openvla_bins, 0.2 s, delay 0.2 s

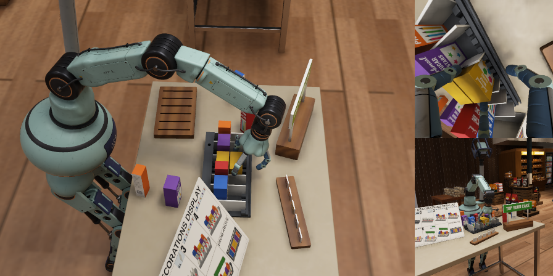R 117 80 1666, -27 62 74, 41 77 -49, 91, tips 0 -54 146, 46 26 147, -46 27 147. Base. Camera 1389, -2 -66 -75

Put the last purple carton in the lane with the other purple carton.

127 111 109 128 129 129 144 128 130 128 127 128 128 129 128 128 128 128 128
